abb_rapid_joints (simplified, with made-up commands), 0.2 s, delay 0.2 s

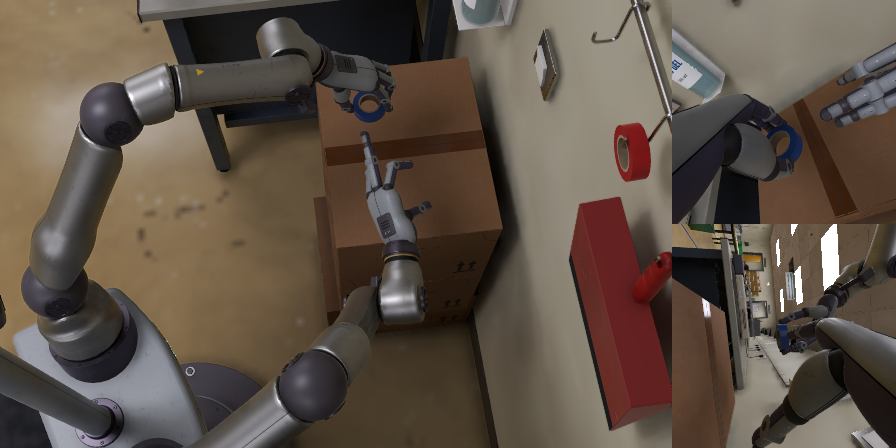R joints -15 55 98 -58 -54 -34, 665 110 955, 76 51 -41, -27 81 52, 106, tips 17 -12 136, 31 135 127, 6 170 111, -14 75 133. L joints -5 32 77 -18 37 -4, 645 266 1004, 0 0 -100, -97 25 0, 53, tips 12 -43 137, 28 -111 138, 5 -113 140, -19 -129 130. Camera 282 -422 2342, 15 34 -93, 89 -46 -2
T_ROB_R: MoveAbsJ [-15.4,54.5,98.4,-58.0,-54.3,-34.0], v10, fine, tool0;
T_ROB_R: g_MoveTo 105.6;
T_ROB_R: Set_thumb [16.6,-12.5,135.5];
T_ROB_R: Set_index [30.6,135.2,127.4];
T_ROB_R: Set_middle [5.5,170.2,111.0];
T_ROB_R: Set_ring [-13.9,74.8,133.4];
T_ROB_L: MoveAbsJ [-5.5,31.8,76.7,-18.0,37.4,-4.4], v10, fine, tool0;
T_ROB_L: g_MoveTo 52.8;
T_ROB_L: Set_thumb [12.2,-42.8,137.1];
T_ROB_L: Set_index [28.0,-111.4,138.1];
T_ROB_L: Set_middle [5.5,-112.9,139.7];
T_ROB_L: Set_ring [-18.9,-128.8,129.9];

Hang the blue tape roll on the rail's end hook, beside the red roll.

T_ROB_R: MoveAbsJ [-15.8,55.5,97.2,-57.6,-54.2,-34.0], v30, fine, tool0;
T_ROB_R: Set_thumb [16.4,-12.1,135.7];
T_ROB_R: Set_index [30.1,135.3,127.5];
T_ROB_R: Set_middle [5.5,169.9,110.6];
T_ROB_R: Set_ring [-14.0,74.6,133.4];
T_ROB_L: MoveAbsJ [-5.4,31.9,76.6,-17.9,37.5,-4.5], v10, fine, tool0;
T_ROB_L: g_MoveTo 38.2;
T_ROB_L: Set_thumb [16.0,-72.1,124.7];
T_ROB_L: Set_index [27.1,-98.3,140.7];
T_ROB_L: Set_middle [5.5,-93.4,140.5];
T_ROB_L: Set_ring [-18.6,-129.0,129.8];
